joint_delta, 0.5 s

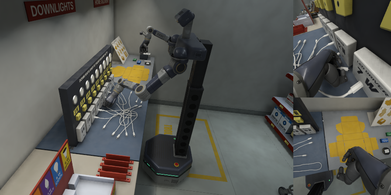R joints 92 88 -68 101 97 -100 54, 357 -387 302, -27 51 -82, 69 -49 -53, 10, tips 17 29 106, 18 65 108, 6 43 75, -10 41 66, -21 39 59. L joints 21 52 -87 65 8 -85 145, 609 172 14, 46 -8 -88, -18 -98 0, 10, tips 17 -29 106, 17 -65 108, 6 -44 74, -10 -40 66, -22 -39 60. Torso joints 643. Base. Camera 227 1400 850, 3 -86 -50, -99 -8 8

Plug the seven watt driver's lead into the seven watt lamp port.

R499500500500500500500499t500500500i499500500m500500500r499500500l500500500 L483486502462489528510501t500500500i500500500m500500500r500500499l500500500 B500500500
